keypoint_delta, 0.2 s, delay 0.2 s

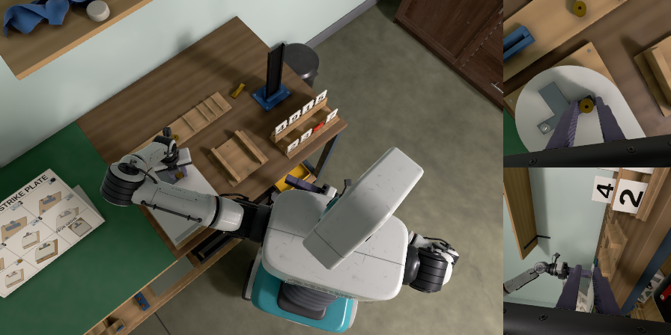R 126 1286 439, -89 -1 46, 0 100 1, 22. L -281 1315 471, 0 100 0, 96 0 28, 34. Base. Camera 1388, -1 94 35, 100 1 0

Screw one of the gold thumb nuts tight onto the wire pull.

R500500500 L499499500473500534529500467 B500500500
